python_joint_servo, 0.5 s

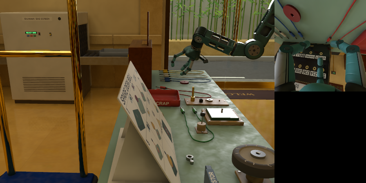R joints 16 16 95 -41 -94 -64, 532 -217 995, 53 -23 -82, 58 80 15, 66, tips 0 -41 152, 36 21 152, -36 21 153. Torso joints 813. Base. Camera 791 1282 1323, -1 -96 -29, -100 1 0
arm.servo_j([0.282, 0.288, 1.662, -0.715, -1.634, -1.124])
arm.gripper.move(0.066)
arm.move_thumb(0.000, -0.041, 0.152)
arm.move_index(0.036, 0.021, 0.152)
arm.move_middle(-0.036, 0.021, 0.153)
torso.move(0.813)
base.move(0.000, 0.000, 0.000)

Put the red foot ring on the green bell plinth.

arm.servo_j([0.522, 0.489, 1.224, -0.683, -1.341, -1.826])
arm.move_thumb(0.000, -0.042, 0.152)
arm.move_middle(-0.036, 0.021, 0.152)
